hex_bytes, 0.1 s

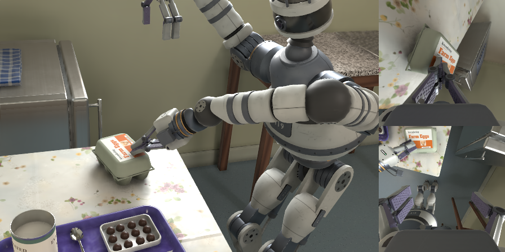R -55 380 1166, 0 100 0, -54 0 84, 120. L -85 624 979, -72 64 28, -59 -77 23, 0. Camera 710, 4 49 87, 100 -7 0

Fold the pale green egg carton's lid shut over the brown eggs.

8008008008008008000007FF86478780B8007FEFFF
